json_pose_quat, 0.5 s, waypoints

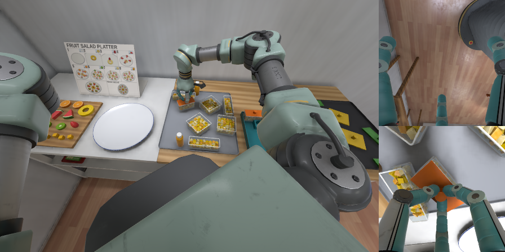R 560 -304 85, 1 -1 -100, -17 98 -1, 9, tips 0 -13 146, 9 5 145, -13 8 146. L 300 378 274, 0 0 -100, 0 -100 0, 142, tips 0 82 147, 71 -41 147, -71 -41 147. Base. Head -31 54. Camera 89 -39 583, 49 -30 -81, -52 -85 0
{"right": {"position": [0.560, -0.304, 0.085], "rotation": [0.004, -0.087, 0.996, -0.005], "gripper": 0.009, "thumb": [0.000, -0.013, 0.146], "index": [0.009, 0.005, 0.145], "middle": [-0.013, 0.008, 0.146]}, "left": {"position": [0.300, 0.378, 0.274], "rotation": [0.000, -1.000, 0.000, 0.001], "gripper": 0.142, "thumb": [0.000, 0.082, 0.147], "index": [0.071, -0.041, 0.147], "middle": [-0.071, -0.041, 0.147]}, "base": [0.000, 0.000, 0.000], "head": [-0.546, 0.948]}

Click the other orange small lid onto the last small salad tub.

{"right": {"position": [0.556, -0.309, 0.128], "rotation": [0.004, -0.085, 0.996, -0.005], "gripper": 0.010, "thumb": [-0.001, 0.008, 0.134], "index": [-0.014, -0.008, 0.127], "middle": [0.013, -0.007, 0.128]}, "left": {"rotation": [0.000, -1.000, 0.000, 0.002]}}
